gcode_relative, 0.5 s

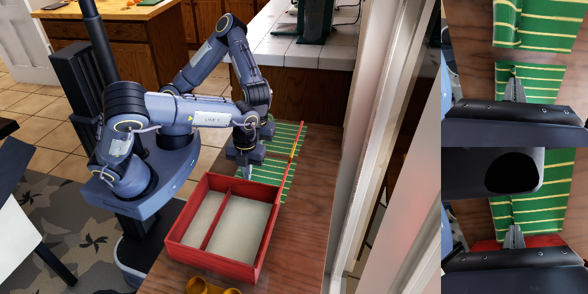R 453 -56 48, -1 0 -100, 100 2 -1, 0. L 450 66 49, -1 1 -100, 100 2 -1, 2. Base. Camera 706 -702 719, -36 70 -62, 92 39 -9

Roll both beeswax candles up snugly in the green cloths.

T1 G91 G1 X0.4 Y0.0 Z-1.1 A0.0 B0.0 C0.0 S12.5
T2 G91 G1 X0.1 Y0.0 Z-1.1 A0.0 B0.0 C0.0 S12.6
